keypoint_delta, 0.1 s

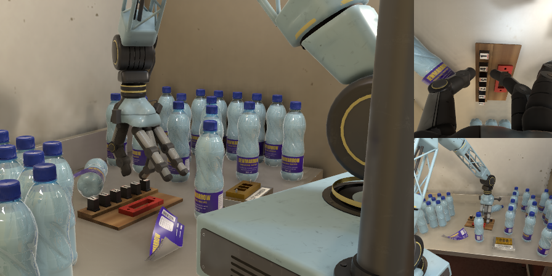R -169 318 1099, 0 100 0, 83 0 -57, 31, tips 0 -28 176, 30 123 159, 0 26 178, -30 124 157. Camera 395, 0 21 98, 100 -1 0

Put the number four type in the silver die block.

R501514498495500502503500498t500500499i500503497m500501500r500501499
